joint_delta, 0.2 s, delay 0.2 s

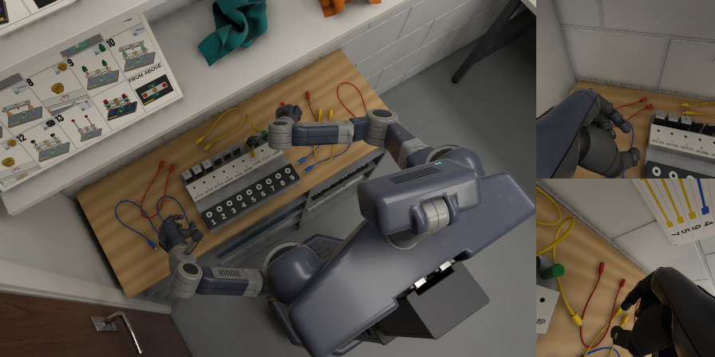R joints 6 54 -73 80 10 -112 68, 508 -82 150, -15 -35 -93, 93 -37 -1, 13, tips 15 28 124, 15 68 126, 6 44 74, -10 40 66, -21 39 60. L joints 43 7 15 117 46 -95 0, 390 359 212, 33 -53 -78, -87 -49 -4, 12, tips 15 -28 124, 15 -66 125, 6 -44 74, -10 -41 66, -21 -39 59. Torso joints 638. Base. Camera 24 315 1444, 27 -17 -95, -52 -85 1

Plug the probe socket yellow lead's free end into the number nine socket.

R389493493241505527541500t500500500i500500500m500500500r500499499l500500500 L500500500500500500500499t500500500i500500500m500500500l499500499 B500500500
